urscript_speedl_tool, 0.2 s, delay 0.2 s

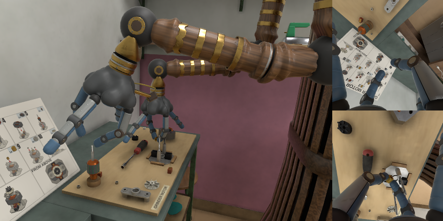R -27 380 938, 0 100 0, 63 0 -78, 12, tips 0 -10 179, 146 0 157, 0 22 179, -146 0 157. L -176 224 544, -42 91 2, 87 41 -27, 28, tips 0 24 179, 146 0 158, 0 -24 179, -146 0 158. Base. Camera 471, 1 27 96, 100 -4 0

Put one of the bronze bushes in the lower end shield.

speedl(in_tool([0.002, -0.008, -0.102, 0.00, 0.00, 0.00]), a=5) # right
rq_move(255) # right
set_thumb([0.000, 0.000, 0.000]) # right
set_index([0.000, 0.000, 0.000]) # right
set_middle([0.000, 0.000, 0.000]) # right
set_ring([0.000, 0.000, 0.000]) # right
speedl(in_tool([0.000, 0.000, 0.000, 0.00, 0.00, 0.00]), a=5) # left
rq_move(219) # left
set_thumb([0.000, 0.000, 0.000]) # left
set_index([0.000, 0.000, 0.000]) # left
set_middle([0.000, 0.000, 0.000]) # left
set_ring([0.000, 0.000, 0.000]) # left
set_base([0.000, 0.000, 0.00])
